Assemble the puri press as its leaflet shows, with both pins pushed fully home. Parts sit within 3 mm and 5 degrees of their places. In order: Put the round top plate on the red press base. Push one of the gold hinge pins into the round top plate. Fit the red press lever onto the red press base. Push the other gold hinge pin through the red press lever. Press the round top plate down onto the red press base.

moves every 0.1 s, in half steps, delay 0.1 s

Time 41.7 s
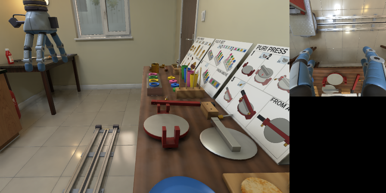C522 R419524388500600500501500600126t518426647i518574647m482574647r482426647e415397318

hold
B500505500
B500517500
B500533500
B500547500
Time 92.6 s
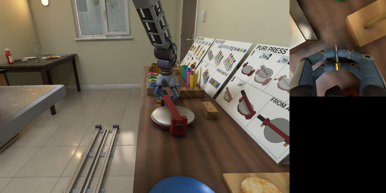C522 R526585443508598518591500458001t518490631i518506631m482514630r482486630e483455378

R500496500r500507497
R500486500
R501478502
R501478502
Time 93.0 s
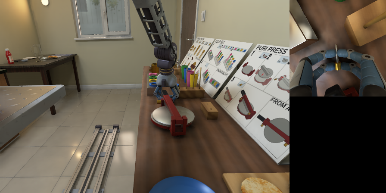C522 R526584443508598518591500458000t518490630i518506631m482514630r482486630e483454378

R500484500
hold
hold
hold
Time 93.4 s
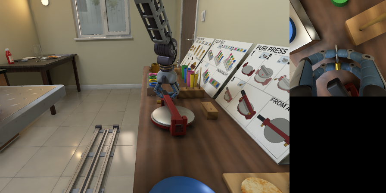C522 R526580443508598518591500458000t518490630i518506631m482514630r482486630e482451377

R493480512
R489462523
R494440523500508500500
R510438511498522501500
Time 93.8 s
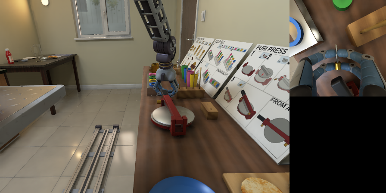C522 R524576446508598518591500458000t518490630i518506631m482514630r482486630e481449377

R532450484500548500500
R551474459500574500500
R563490442500588500500
R563494442498592501500
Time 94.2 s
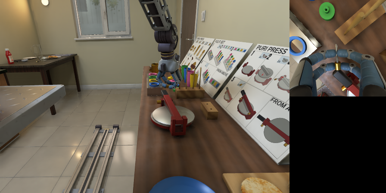C522 R530567443513598515573501432000t518490630i518506631m482514630r482486630e481443375

R564498439497590499500
R563502442499582498500
R556514450499564498500
R543528461500546500500
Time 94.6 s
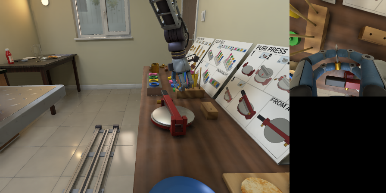C522 R544566430519598504519500402000t518490630i518506631m482514630r482486630e486444371

R526540476500524500500
R513548487
R504552496
R501554497
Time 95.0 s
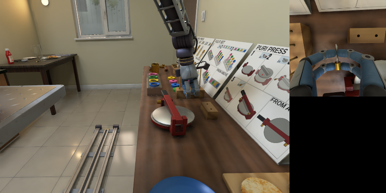C522 R550574425519598500498500400000t518490630i518506631m482514630r482486630e490450370

R500548500
R498538501t500504498i500494496m500496498r500505498
R498522501t500501499i500498499m500498499r500502499
Rt500499500i500501500m500501500r500499500
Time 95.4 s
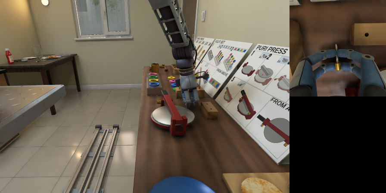C522 R550584424519598500498500400000t518490630i518506631m482514630r482486630e492458372

hold
Rt500498500i500502500m500501500r500499500
Rm500501500r500499500
Rt500497500i500504500m500503500r500497500
Rt500493500i500509500m500507500r500492500
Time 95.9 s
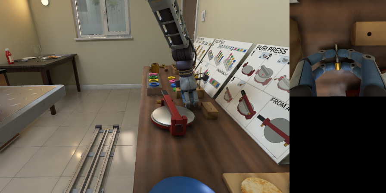C522 R550585424519598500498500400004t518488630i518508631m482515630r482485630e492459372

Rt500491500i500513500m500509500r500490500
Rr500493500
hold
Rm500502501r500498501
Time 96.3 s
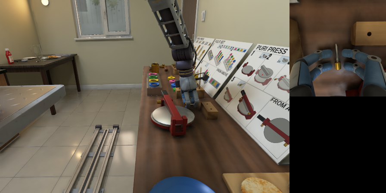C522 R550584424519598500498500400023t518480630i518519631m482523630r482477630e492459372

Rr500499501
Rm500501501
R500502500
hold
Rm500502501
R500498500
R502482499
R500464500499496498500t500501500i500499500m500499500r500501500
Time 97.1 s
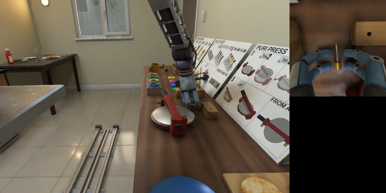C522 R550584424519598500498500400027t518479630i518521631m482525631r482476631e492458372

R496458500499476498500t500499500m500499499
R490466498499450498500t500502499i500496498m500495498r500504498
R491478495502426499500t500500501i500499500m500499500r500501500
R489488496502414499500t500499500m500499500
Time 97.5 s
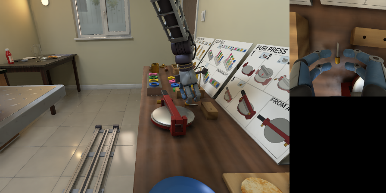C522 R549577424520598503515500401026t518479630i518520630m482524630r482477630e491451370

R492494497502412499500t500501500i500498500m500498500r500503500
R493496499501414497500t500501500i500501500m500499500r500501500
R494496496502416499500t500501500i500499500
R494496496502418499500i500502500m500499500r500500501
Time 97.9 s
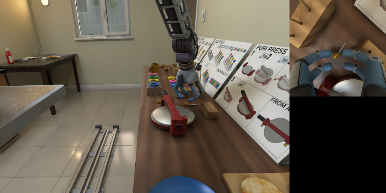C522 R547575424516598515569500428023t518480630i518519630m482522630r482479630e492446367

R495496498504418500500r500501500
R494496501504416500500
R497496499503414501500r500501500
R496496500503410501500
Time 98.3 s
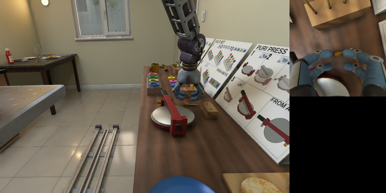C522 R546575424505597523598500478025t518480630i518520630m482521630r482479631e495445363

R495496498503406501500
R495496498503404501500
R494496501503404501500
R494498501504404503500
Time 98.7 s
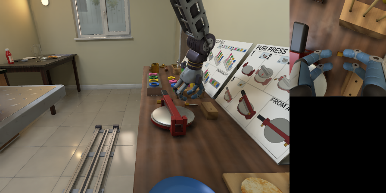C522 R544573424489597523591500542025t518480630i518521630m482521630r482480631e499449362

R494494501504404503500
R494496501502404504500
R490496503502406504500
R490498503500408504500
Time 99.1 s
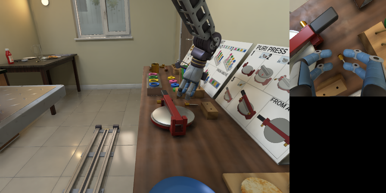C522 R542572423475596512544500590025t518480630i518521630m482521630r482480631e500458363

R490498503499416503500
R492510502501440502500
R494516501501466502500
R497512499500486500500
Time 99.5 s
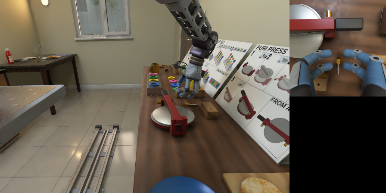C522 R540573424471595497488500599025t518480630i518521630m482521630r482480631e499468367

hold
hold
hold
hold
hold
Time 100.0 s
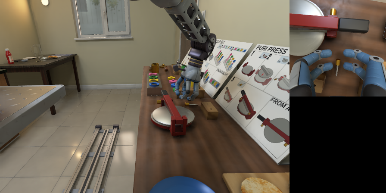C522 R540574423471595495482500598025t518480630i518521630m482521630r482480631e499470368

hold
R501514502500510500500
R503526505499520503500
R503534505499522503500
R503534505500516500500
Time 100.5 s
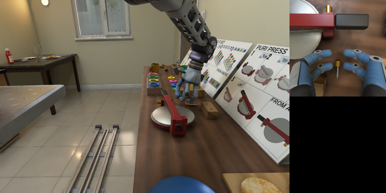C522 R540578424469595497491500600025t518480630i518521630m482521630r482480631e499472368

R502532504500508500500
R500528500500504500500
R500516500
R498504501
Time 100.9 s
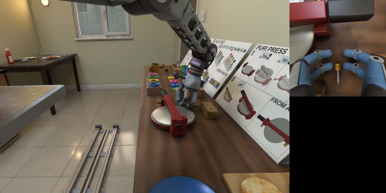C522 R540584424469595499497500600025t518480630i518521630m482521630r482480631e500479367

hold
Rt500501500i500499500m500499500r500502500
Rt500505500i500496500m500496500r500505500
hold
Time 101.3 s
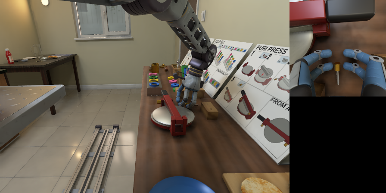C522 R540584425469595499497500600024t518480630i518520630m482521630r482480630e500479368

Ri500496500m500496500r500505500
Rt500503500i500496500m500496500r500505500
Ri500496500m500496500r500505500
Rt500503500i500496500m500496500r500505500
